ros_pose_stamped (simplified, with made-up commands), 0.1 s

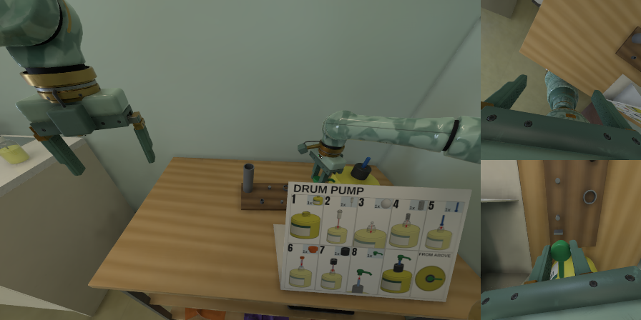R 476 -411 140, -1 -1 -100, 99 -11 -1, 30. L 458 129 362, 0 0 -100, 0 -100 0, 110. Base. Camera 164 -26 547, 76 -23 -61, -29 -96 0
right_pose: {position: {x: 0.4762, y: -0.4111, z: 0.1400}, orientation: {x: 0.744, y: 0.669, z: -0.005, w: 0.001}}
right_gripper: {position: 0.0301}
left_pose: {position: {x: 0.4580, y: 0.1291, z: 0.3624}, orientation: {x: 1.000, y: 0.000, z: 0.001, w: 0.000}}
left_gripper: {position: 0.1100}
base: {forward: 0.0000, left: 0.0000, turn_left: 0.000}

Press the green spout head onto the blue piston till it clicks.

right_pose: {position: {x: 0.4746, y: -0.4358, z: 0.1851}, orientation: {x: 0.746, y: 0.666, z: -0.009, w: 0.003}}
right_gripper: {position: 0.0202}
left_pose: {position: {x: 0.4579, y: 0.1292, z: 0.3625}, orientation: {x: 1.000, y: 0.000, z: 0.001, w: 0.000}}
